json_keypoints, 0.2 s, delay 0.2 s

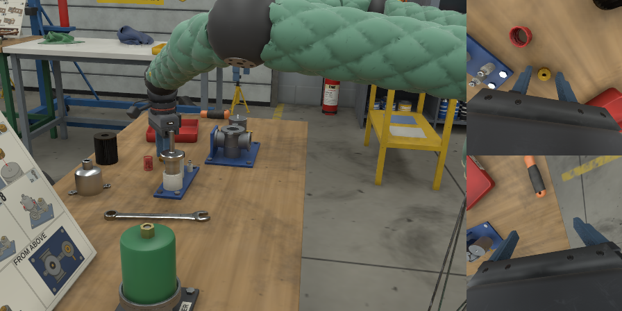R 821 -379 162, 0 0 -100, 0 -100 0, 110. L 908 41 13, 0 0 -100, 69 -72 0, 47. Camera 399 1098 467, 27 -89 -36, -95 -30 2
{"right": {"points": [821.7, -378.6, 281.6, 821.5, -313.6, 161.6, 821.4, -443.6, 161.7]}, "left": {"points": [908.0, 40.8, 133.5, 931.8, 17.0, 13.5, 885.1, 65.4, 13.5]}}

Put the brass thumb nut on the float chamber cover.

{"right": {"points": [821.6, -378.6, 281.8, 821.5, -313.7, 161.7, 821.4, -443.7, 161.9]}, "left": {"points": [908.9, 40.5, 133.2, 917.4, 32.5, 13.2, 900.9, 49.6, 13.2]}}
